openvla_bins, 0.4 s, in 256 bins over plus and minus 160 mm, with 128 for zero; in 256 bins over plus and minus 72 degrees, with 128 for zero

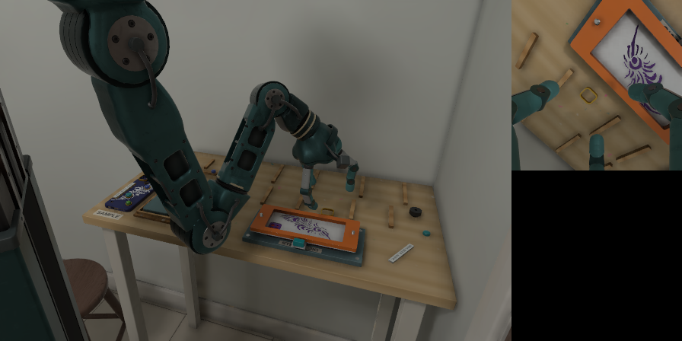R 149 41 771, 24 80 56, -97 15 20, 83, tips 0 -55 153, 42 24 153, -39 22 153. Base. Camera 483, 0 -89 -46

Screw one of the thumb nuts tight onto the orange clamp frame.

157 121 130 136 142 130 85 128 139 128 118 123 128 135 124 128 128 128 128
